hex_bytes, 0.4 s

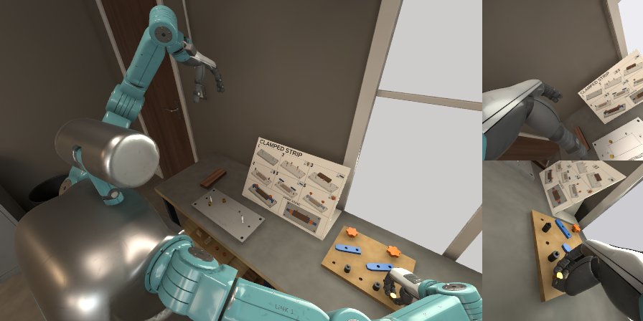R 400 728 303, 0 100 0, -5 0 100, 8, tips 15 34 124, 24 57 126, 7 58 125. L -119 210 700, 0 100 0, -58 0 -81, 96, tips 15 12 123, 21 -106 124, 4 -106 125. Base. Camera 760, -4 56 82, 100 7 0

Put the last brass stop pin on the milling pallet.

8128116E4800800800FFF8007F28057F47F07FB8007EE7F7800800800800800800000800800800800800800800800800800800800
